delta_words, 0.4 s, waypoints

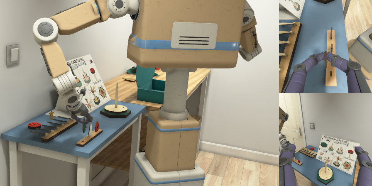R 173 215 2005, -98 7 -18, -18 2 98, 126, tips 0 -74 146, 0 74 147. L -202 577 1564, 18 71 68, 96 1 -27, 0, tips 0 7 145, 0 -6 146. Base. Camera 1467, 2 27 96, 100 -7 0

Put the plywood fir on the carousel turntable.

R right 0 tipaway 0 L right 11 up 32 away 92 ccw 8 tipleft 1t500477486i500535476 B500500500
